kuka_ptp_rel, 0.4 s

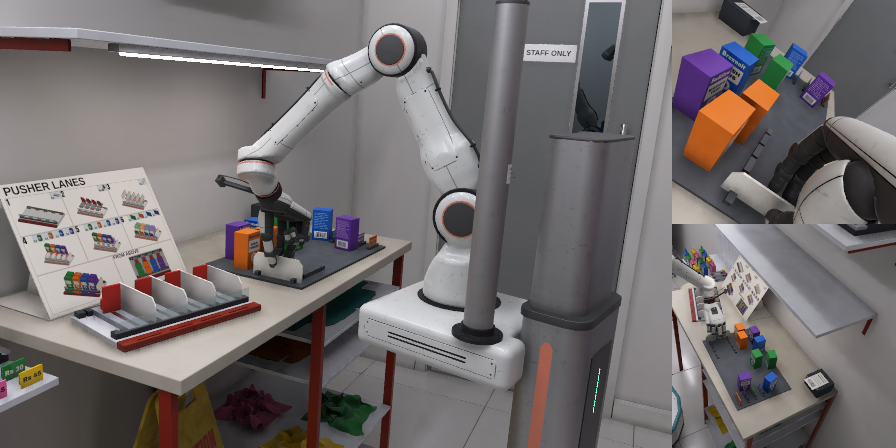R joints -16 22 112 -64 69 105, 580 4 62, 0 -1 -100, 19 -98 1, 17, tips 21 47 176, 34 85 178, 9 86 178, -14 57 94, -30 56 84. Torso joints 541. Base. Camera -509 1142 513, 61 -76 -22, -78 -63 5

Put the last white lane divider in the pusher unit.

GRIP(7.0)
SET_thumb({thumb_x 0.8, thumb_y 5.4, thumb_z 0.0})
SET_index({index_x 0.1, index_y -6.5, index_z -0.1})
SET_middle({middle_x 0.1, middle_y -7.0, middle_z -0.4})
